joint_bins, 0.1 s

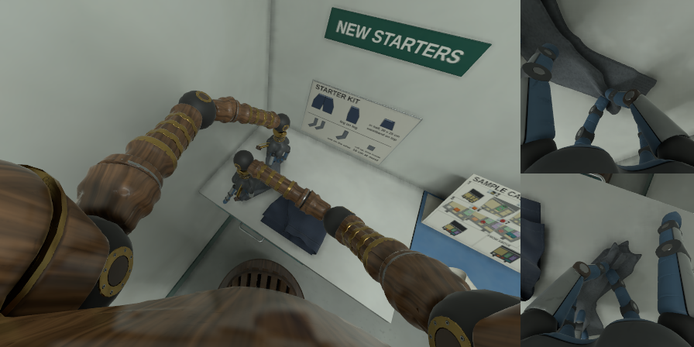R joints 3 33 -69 84 30 -96 30, 526 155 839, -1 0 -100, 81 59 0, 0, tips 0 -9 179, 125 0 174, -1 10 179, -116 0 177. L joints 9 77 -123 58 96 -55 -56, 760 34 841, 0 0 -100, 30 96 0, 0, tips 0 8 179, 115 0 177, 0 -10 179, -116 0 177. Torso joints 505. Base. Head 10 58. Camera 106 13 1735, 52 9 -85, 18 -98 0

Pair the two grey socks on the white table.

127 128 128 126 128 129 128 0 128 128 128 128 128 128 128 128 128 128 128 128 128 127 128 127 128 128 127 0 128 128 128 128 128 128 128 128 128 128 128 128 128 128 128 128 128 128
